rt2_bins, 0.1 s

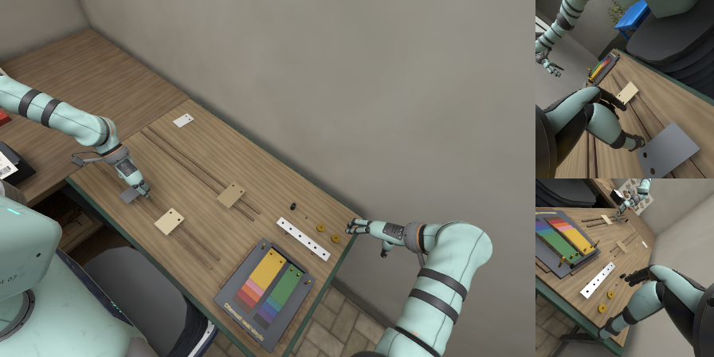R 554 -382 1026, 0 0 -100, 0 100 0, 81, tips 13 -10 103, 18 89 104, 3 90 105. L 304 210 919, 0 -2 -100, 0 100 -2, 35, tips 13 -7 105, 13 -72 105, 5 -36 62. Base. Camera 220 -240 1599, 47 24 -85, 61 -79 11

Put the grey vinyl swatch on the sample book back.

0 128 128 128 128 128 128 0 128 128 128 128 128 128 128 128 128 126 139 126 128 128 128 143 128 128 128 128 128 128 128 128 128 128 128 128
